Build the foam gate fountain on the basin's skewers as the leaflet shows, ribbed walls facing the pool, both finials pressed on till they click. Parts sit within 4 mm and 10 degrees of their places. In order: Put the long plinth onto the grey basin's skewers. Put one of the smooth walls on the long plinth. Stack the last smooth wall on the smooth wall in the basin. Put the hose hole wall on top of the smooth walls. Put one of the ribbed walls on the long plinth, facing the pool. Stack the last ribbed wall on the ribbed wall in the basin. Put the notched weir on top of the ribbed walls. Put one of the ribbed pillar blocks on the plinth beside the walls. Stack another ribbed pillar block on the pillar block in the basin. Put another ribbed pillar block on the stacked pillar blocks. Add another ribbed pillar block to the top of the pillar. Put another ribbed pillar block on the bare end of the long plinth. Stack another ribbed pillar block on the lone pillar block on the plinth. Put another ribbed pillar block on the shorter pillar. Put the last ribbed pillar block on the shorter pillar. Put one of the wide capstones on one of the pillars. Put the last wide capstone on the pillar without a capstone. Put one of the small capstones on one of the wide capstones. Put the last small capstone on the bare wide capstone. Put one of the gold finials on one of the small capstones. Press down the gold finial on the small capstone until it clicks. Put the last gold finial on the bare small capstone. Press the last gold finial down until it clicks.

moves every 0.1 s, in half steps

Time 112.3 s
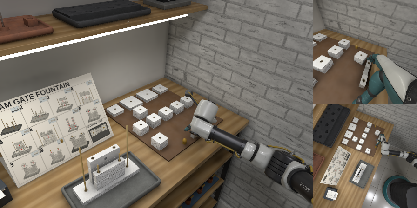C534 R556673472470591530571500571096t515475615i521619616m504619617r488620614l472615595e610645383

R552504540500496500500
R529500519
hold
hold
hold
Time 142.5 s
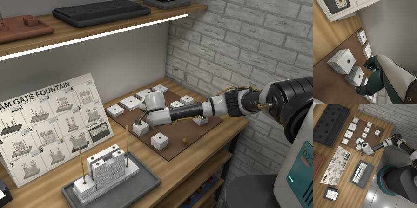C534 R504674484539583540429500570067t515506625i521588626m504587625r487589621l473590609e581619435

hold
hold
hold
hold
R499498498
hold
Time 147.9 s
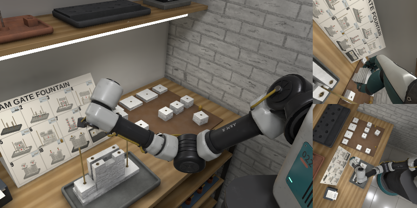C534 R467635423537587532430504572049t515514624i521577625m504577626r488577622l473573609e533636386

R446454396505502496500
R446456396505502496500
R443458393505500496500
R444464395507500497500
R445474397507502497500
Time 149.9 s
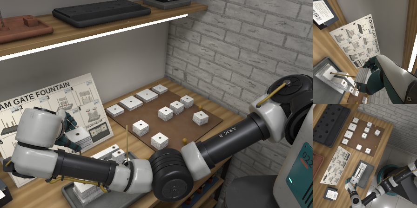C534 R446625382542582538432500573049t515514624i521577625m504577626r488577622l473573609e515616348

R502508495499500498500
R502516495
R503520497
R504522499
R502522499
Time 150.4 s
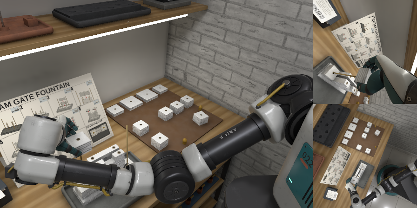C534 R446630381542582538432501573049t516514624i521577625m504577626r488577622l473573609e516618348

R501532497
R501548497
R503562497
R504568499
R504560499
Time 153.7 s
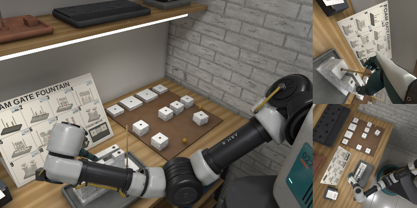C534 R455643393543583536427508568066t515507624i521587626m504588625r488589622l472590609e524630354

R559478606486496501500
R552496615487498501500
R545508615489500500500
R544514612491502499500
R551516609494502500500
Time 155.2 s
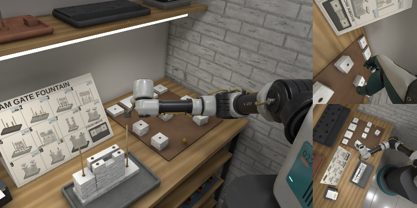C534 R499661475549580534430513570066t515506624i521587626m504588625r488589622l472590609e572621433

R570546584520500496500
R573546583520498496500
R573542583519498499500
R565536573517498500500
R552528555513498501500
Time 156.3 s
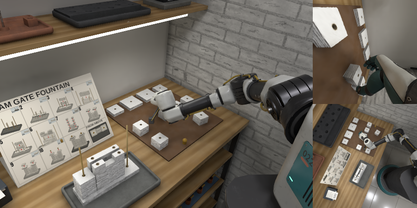C534 R520674500549572549429500570066t515506624i521587626m504588625r488589622l472590609e587608441

hold
hold
hold
R499496498
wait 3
R499510498
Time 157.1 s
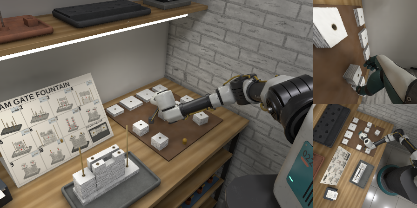C534 R519674501549572550429500570066t515506624i521587626m504588625r488589622l472590609e587608441

R497526499
R499536496500502500500
R499536496
R499530496
R499522498
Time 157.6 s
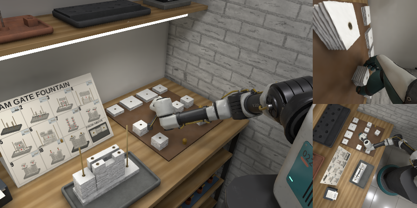C534 R519683500549572549430500571066t515506624i521587626m504588625r488589622l472590609e585621434

R499510498
hold
R501498497
Rt500506500i500495500m500494500r500495500l500495500
Rt500512500i500489500m500488500r500489500l500489500
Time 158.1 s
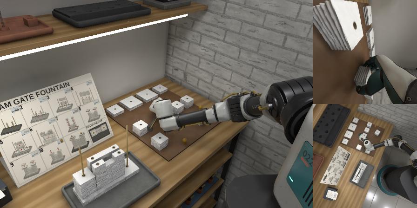C534 R519685500549572549429500571064t515507624i521586626m504586625r488587622l472589609e584623432

Ri500489500m500489500r500489500l500490500
Rt500503500i500499500m500499500r500494500l500495499
Rt500510499i500499500m500501500r500499499l500500499
Rt501518497i500495499m500499499r500498499
Rt501520497i500492499m500496499
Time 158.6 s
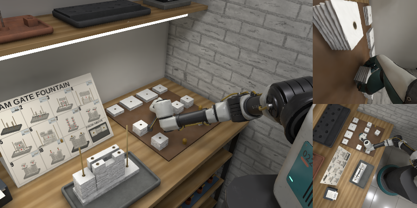C534 R519685500549572549429500571050t516516624i521581626m504581625r488580621l472579609e584623432

Rt501520496i499488498m500491498r500497500l500498500
R499494498t500519497i499487498m500491499l500497500
R499484498l500497500
R499472498r500497500
R500456500i500489499m501493499
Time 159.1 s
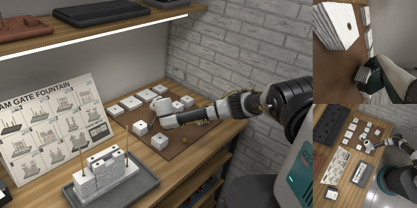C534 R519682500549572549429500571049t516515624i520579625m504579625r487579622l472576609e585620434

R502448499
R501444497
R500448496
R499464496
hold
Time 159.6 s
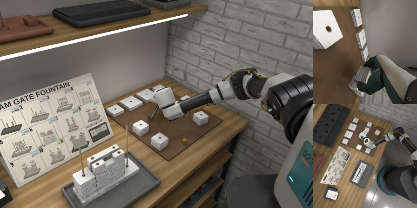C534 R519671500549572549429500571049t516515624i521579625m504579625r487579622l472576609e586604443

hold
Rt499520496r500497499
R498492494
R483480474498500501500
R464466452496502500500
R448454432494502500500
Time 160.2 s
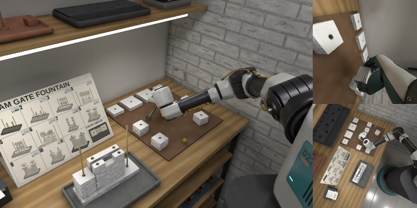C534 R516668496549573548430501571049t515515624i521579625m504579625r487579621l472576609e585604443

R437446417492504501500
R438442413492502501500
R437440411490502502500
R440440412490502502500
R440442412491500504500
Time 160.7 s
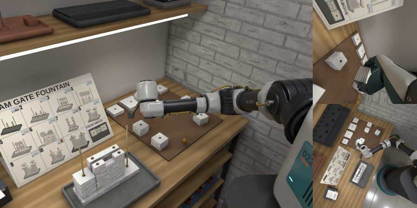C534 R500654474549577541431506572049t515515624i521579625m504579625r487579621l472576609e574620434

R441448409494500502500
R440452407
R438456402
R438458402501500497500
R438460402503500497500
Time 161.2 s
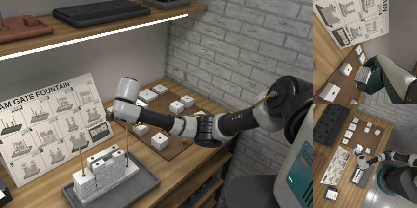C534 R485642449548579539431507572049t515515624i521579625m504579625r487579621l472576609e550636408

R438462402505502496500
R440462401507502495500
R440462401507500495500
R442464400507500495500
R443464398507500495500
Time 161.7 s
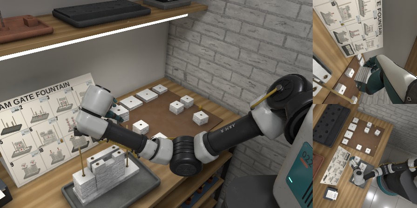C534 R469633424551575542432506573049t515515624i521579625m504579625r487579621l472576609e528634378

R445464399509500494500
R445466397509500494500
R446468396509500494500
R446472395509500494500
R449480402509500494500
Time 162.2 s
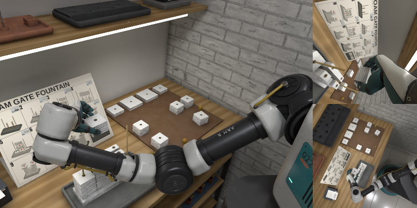C534 R455625397555568548432504573049t515515624i521579625m504579625r487579621l472576609e517621356

R454488411507500497500
R467496431506500498500
R478502450504498499500
R490502474
hold
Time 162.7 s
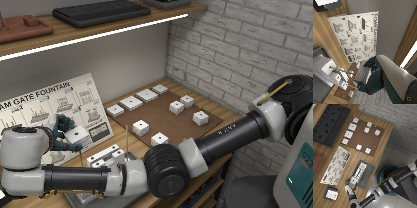C534 R447625381557564551432502573049t515515624i521579625m504579625r487579621l472576609e512611346

hold
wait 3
R504496499t499520496m500493498r501497500
hold
hold
hold
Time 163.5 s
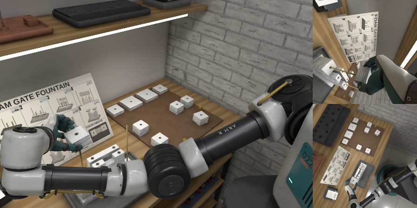C534 R447625382556565551432502573049t514515624i521579625m504579625r488579622l472576609e512611347

R504500499500502500500t502521496m500494499r500497500
R504510500
R504516500
R504518499
R504518499
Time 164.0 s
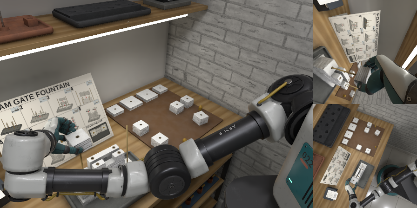C534 R447628382557565551432502574049t516515624i521579625m504579625r488579622l472576609e513612347

R504522499
R504530499499502498500
R504550500
R504558500
R504564499
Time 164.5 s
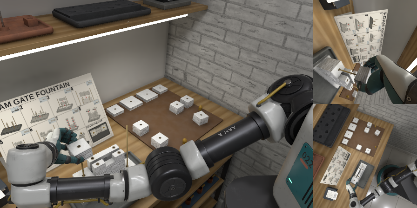C534 R447639382558564550433503574049t516516624i521579625m504579625r488579622l472576609e514614347

R504562499
R503554497
R503548497
R504546499
R504544499
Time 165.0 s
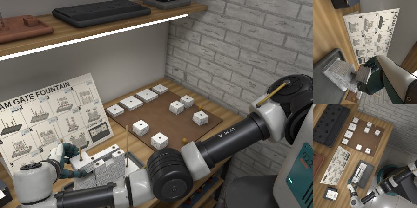C534 R447652382558564550433502574049t514515624i520579625m503579625r488579622l472576609e514615348

R504548500
R504540499
R504524499
Rt501512498i500495499m501492499
Rt500502501i500497500m500495500
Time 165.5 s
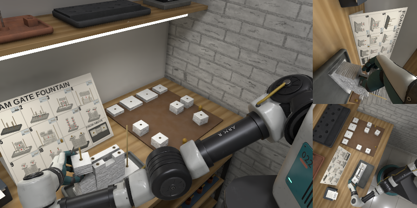C534 R447660382558564550433503574021t517534621i520568624m504572624r488578622l471577609e514615348

Rt499496502i500500501m500497501
Rt499494502i500504501m500502501r500500499l501500501
Rt499484503i501513502m500511502r500506500l500507501
Rt499474502i501522501m500519501r500510500l500514499
Rt499474500i500522500m500521500r500515500l500513498
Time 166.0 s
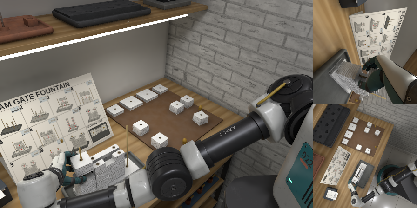C534 R447660382558564550433503574040t515521625i521576626m504577626r488582622l472583610e514615348

Rl501508498
Rt500492499l501505498
hold
hold
hold
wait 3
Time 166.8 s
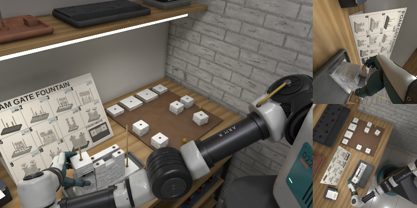C534 R447660382558564550433503574080t515499624i521594626m504594625r488595621l473595607e514615348

R502486499497502508500
R503478501492506514500
R503472501489510517500
R503470501489510517500
R500468500488510518500
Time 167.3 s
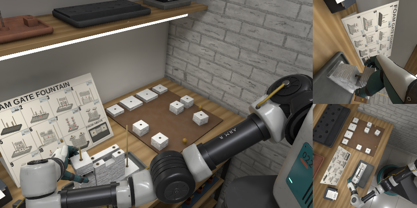C534 R447655382552575541438501578080t515499624i521594626m504594625r488595621l473595607e516619349

R501470502489510517500t500505500i500496500m500495500r500495500l500496502
R503472501491510516500
R503476501492508514500t500505500i500496500m500495500r500495500
R502484499495506509500t500504500m500499500
Rt500510500i500495500m500498500
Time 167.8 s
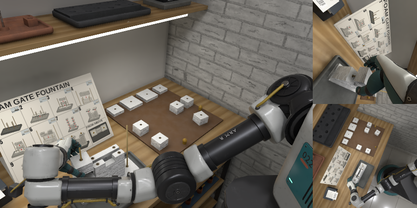C534 R446651382546583532443500582068t515506624i521589625m504589625r488589621l473591609e517621350

R501496497500500500500t500503500i500499500
Rt500498500m500499500
Rm500501500
Rt500506500i500494500m500494500r500494500l500494501
Rt500512500i500489500m500488500r500488500l500487501
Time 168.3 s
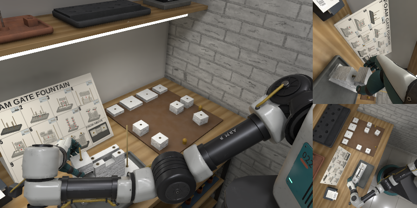C534 R446651382546583532443500582059t515510624i521584626m504585625r488586621l473586610e517620350

Ri500489500m500488500r500488500
Rt500502500i500499500m500500499r500494500l500496499
Rt501509499i500498500m500500499r500499500
Rt501518497i500494499m500498499r500498500
Rt501520497i500491499
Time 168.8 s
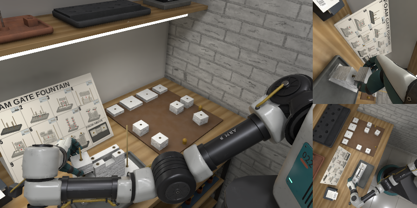C534 R446651382546583532443500582050t516516624i521581626m504581625r487579622l473579609e517620350

Rt501520496i500488498m500493499l500498500
Ri500487499m500492499l500497500
R502492499
R502490499r500497499
Rt500520497i500488498m500494499
hold
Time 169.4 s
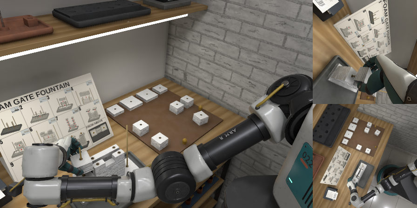C534 R446650382546583532443500582049t516516624i521579626m504579625r487578621l473577609e517620350

hold
hold
hold
R503494497498496501500
R503494497498494501500
R505496496496492500500
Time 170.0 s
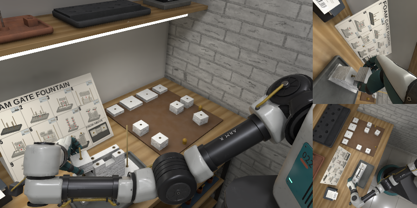C534 R446649382545583532441501581049t515516624i521579625m504579625r487578621l473577609e518621350

R505496496496490500500
R503496497496490500500
R503496497496490500500
R503494497496490500500
R505494496496490501500
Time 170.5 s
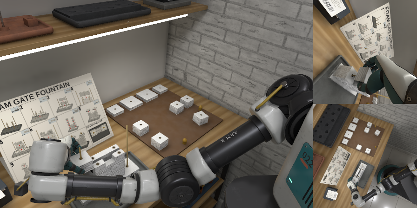C534 R447649382543584532434505575049t515516624i521579625m504579625r487578621l473577609e520624350

R505496496496492501500
R503496497496492500500
hold
R503496497500498500500
hold
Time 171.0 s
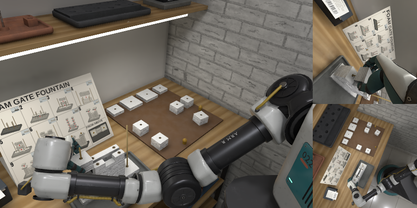C534 R447649381541585532430506571049t515516624i521580625m504579625r487579621l473577609e521625350

hold
R503498497
R503500497501500502500
R503502497501498504500
R503506497
R501510497
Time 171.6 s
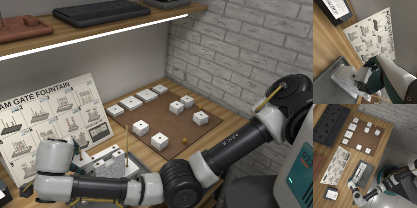C534 R447651381539586534429504571049t515516624i521580625m504579625r487579621l473577609e522626349

R501516497
R501520497
R501524497
R501528497
R501528497
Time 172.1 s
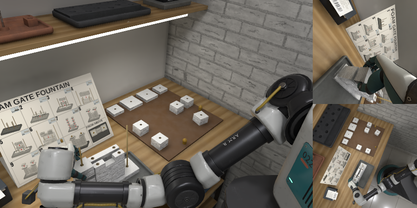C534 R447657381539586533429505571049t515516624i521579625m504579625r487579621l473577609e523628350

R501518497
R502506499
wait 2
Rt501511499i500495500m500497500r500499500
Rt499500500i500499500m500499500r500500501
Rt500498500i500502500m500502500r500502500l500502500
Rt500496500i500504500m500504500r500504500l500505500
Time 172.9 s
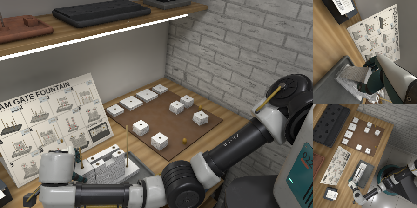C534 R447659381539586534429504571051t514514625i521580625m504580625r487579622l473577609e524628350

Rt500490500i500510500m500511500r500510500l500512500
Rt501488500i500512500m500511500r500511500l501512500
Rt501492500i500506500m500506500
R503496497t501498500
R507484502t500502500r500498500l499500500
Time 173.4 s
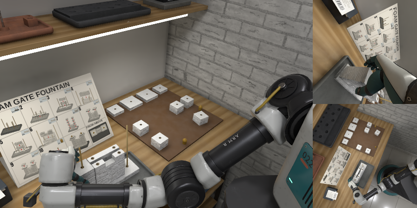C534 R447659381539586533429505571074t515502625i521592625m504591625r487591621l473591609e524628350

R514460509t500509500i500496500m500497500
R526438522t500501500i500499500m500499500
R539428534t500508500i500495500m500497500
R556434551501500502500t500498500i501500500m501500500
R576448567500500506500t500506500i500497500m500498500
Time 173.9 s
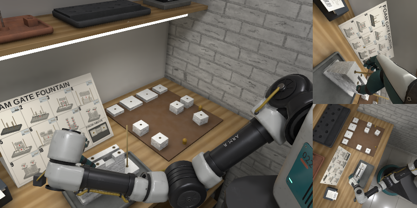C534 R454646389538586533429504571064t515509625i521587626m504588625r487589622l472591609e527632353

R589468579501500508500t500497500i500501500m500499500
R592482582501500508500
R590492583501500508500i500501500
R593498584501498508500
R592506582500498506500
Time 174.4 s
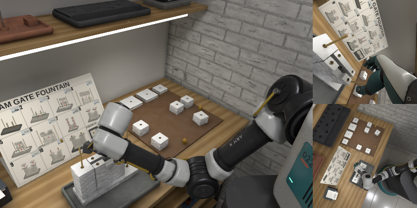C534 R476643411530589534428498570066t515506625i521588626m504587625r487589622l472591609e543645372

R592512582502500506500
R585524580503500503500
R580540578504500499500
R572560573505500491500
R562574566506502489500
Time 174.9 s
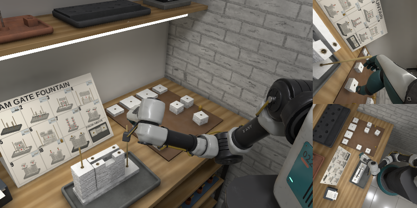C534 R495650430529589536428496569066t515506625i521588626m504587625r487589622l472591609e571644405

R556582560506502489500
R555586558506500489500
R548576550505500490500
R537560539503500492500
R523538525502500495500
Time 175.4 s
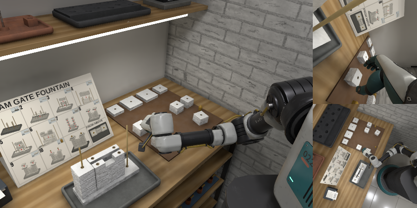C534 R510672447538583540428500570066t515506625i521588626m504587625r487589622l472591609e589636419

hold
R500500500
hold
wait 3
R497498499
R497498497
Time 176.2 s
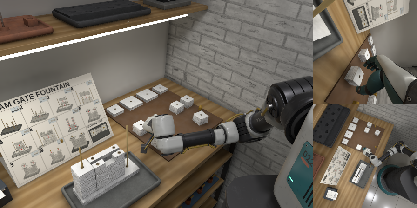C534 R511674448539583540428500570066t515506625i521588626m504587625r487589622l472591609e590636419

hold
hold
hold
R497512499
R497526499
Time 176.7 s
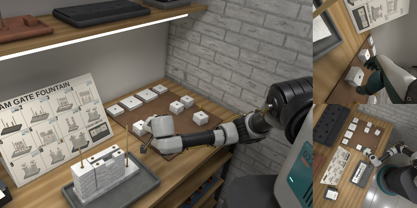C534 R511675448539583540428500570066t515506625i521588626m504587625r487589622l472591609e589637418

R499536496
R499536496
R499530496
R499522498
R501512497
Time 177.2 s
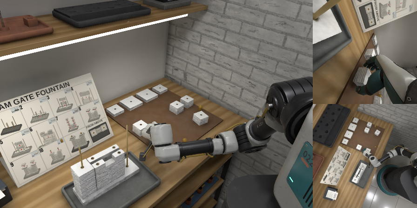C534 R510684448539583540428500570066t515506625i521588626m504587625r487589622l472591609e589641412

hold
hold
Rt500504500i500495500m500494500r500494500l501494501
Rt500510500i500489500m500488500r500488500l501487501
Ri500489500m500489500r500488500
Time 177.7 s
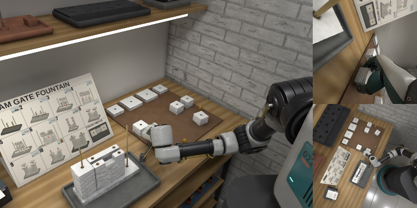C534 R510684448539583540428500570057t515510625i521583626m504582626r487583622l473583610e590641412

Rt500509500i500495500m500495500r500495500l500497499
Rt500501499m500499499r500498500l500497499
Rt500509499i500496499m500498499
Rt500517498i500492499m500495499
Rt501520497i500491499r501498500
Rt501521497i500488499m500492499l500497500
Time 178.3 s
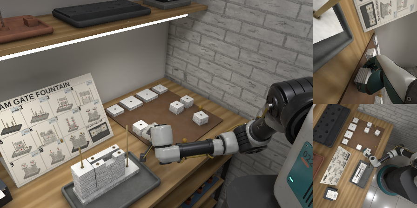C534 R510684448539583540428500570050t516514625i521578625m504578625r487578622l473576609e590641412

Ri500487498m500491498r500497499l500496500
R499496498
R499486498
R499472498
R499458498
